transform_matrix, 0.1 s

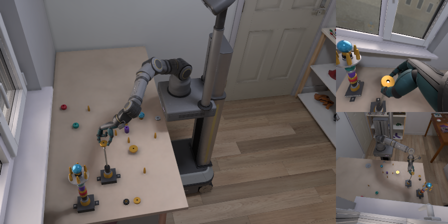R 536 442 291, 26 43 -86, 86 -52 -1, 20, tips 14 16 104, 12 60 106, 5 38 55. Base. Camera 496 1432 1453, -18 -69 -70, -98 21 5
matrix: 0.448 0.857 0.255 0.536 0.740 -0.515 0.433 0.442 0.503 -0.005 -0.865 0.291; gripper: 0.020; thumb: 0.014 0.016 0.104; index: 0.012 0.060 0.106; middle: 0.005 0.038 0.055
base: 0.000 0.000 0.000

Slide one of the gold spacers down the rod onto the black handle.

matrix: 0.448 0.857 0.255 0.536 0.739 -0.515 0.433 0.443 0.503 -0.005 -0.864 0.275; gripper: 0.004; thumb: 0.014 0.021 0.103; index: 0.013 0.054 0.104
